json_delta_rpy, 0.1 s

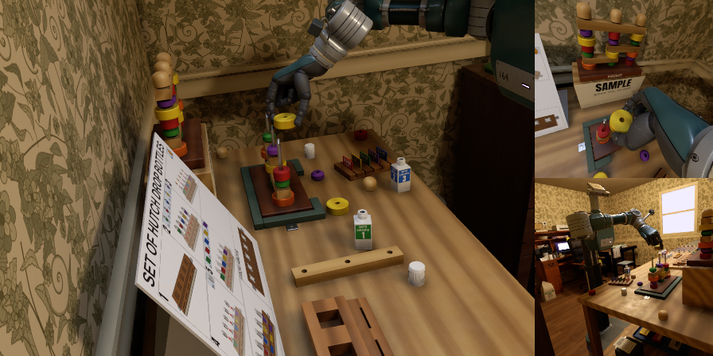R 565 -57 202, 27 31 -91, 77 -64 1, 27, tips 15 18 124, 15 75 125, 7 45 63, -10 43 56, -22 41 51. Base. Camera 712 920 572, -9 -89 -45, -98 15 -10

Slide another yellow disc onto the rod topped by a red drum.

{"arm": {"position": {"x": 5.6, "y": 7.1, "z": -1.5}, "grip": 0.13}}
